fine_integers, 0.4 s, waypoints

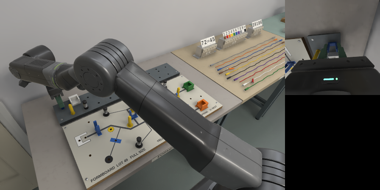R 742 304 32, 0 0 -100, 100 -1 0, 31. Base. Camera 100 306 591, 60 -41 -69, -55 -83 2
74202,30450,3239,22329,22082,-27,3102,0,0,0

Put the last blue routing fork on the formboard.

73172,30022,8667,22198,22193,33,0,6,-6,1
